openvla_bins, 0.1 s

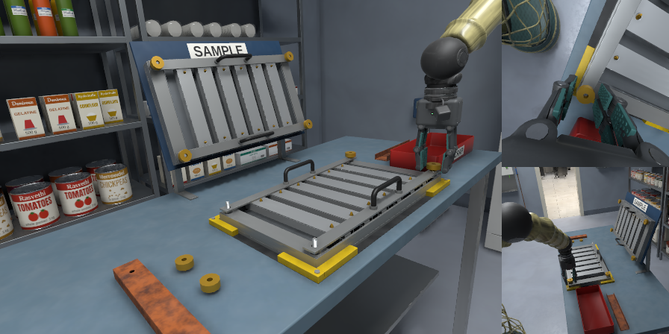R 432 -12 736, 8 95 29, -74 -14 66, 40. Base. Camera 295, -8 -95 -29

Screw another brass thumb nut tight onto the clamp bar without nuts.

128 128 128 125 89 116 91 128 128 128
